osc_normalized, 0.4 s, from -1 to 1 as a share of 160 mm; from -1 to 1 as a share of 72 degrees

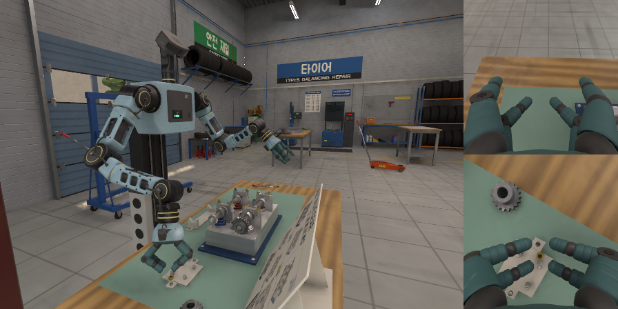R 411 -498 40, 17 -30 -94, -87 -49 -1, 20, tips 19 -18 109, 19 18 109, -19 18 109, -19 -18 109. L 592 203 245, 70 3 -71, 2 -100 -2, 112, tips 19 66 131, 19 -66 131, -19 -22 132, -19 23 131. Base. Camera 806 -949 463, -40 90 -17, 91 41 -1

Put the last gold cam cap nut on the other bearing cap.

[0.001, 0.010, 0.001, 0.000, 0.000, 0.000, 0.62, 0.000, 0.000, 0.000, 0.000, 0.000, 0.000, 0.000, 0.000, 0.000, 0.000, 0.000, 0.000, 0.000, 0.000, 0.000, 0.000, 0.000, 0.000, -1.00, 0.000, 0.000, 0.000, 0.000, 0.000, 0.000, 0.000, 0.000, 0.000, 0.000, 0.000, 0.000, 0.000, 0.000, 0.000]
